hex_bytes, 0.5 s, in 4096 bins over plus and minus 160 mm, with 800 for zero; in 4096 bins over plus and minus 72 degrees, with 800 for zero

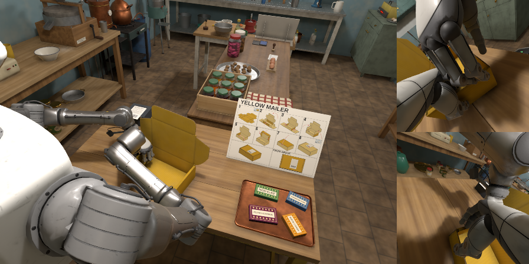R -258 792 739, -5 99 -10, -27 8 96, 45, tips 13 19 134, 25 82 135, 6 79 132, -12 83 131. L -223 853 824, -5 100 4, -84 -6 54, 4, tips 17 -42 132, 25 -62 134, 6 -61 134, -11 -61 130. Base. Camera 885, 3 63 78, 100 -5 0

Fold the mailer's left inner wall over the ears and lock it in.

7FF80580280080080086E800800800800800800804828825800800800800800800800800800FFF7F37FF7FF80080080080080080080080C7F7800800800
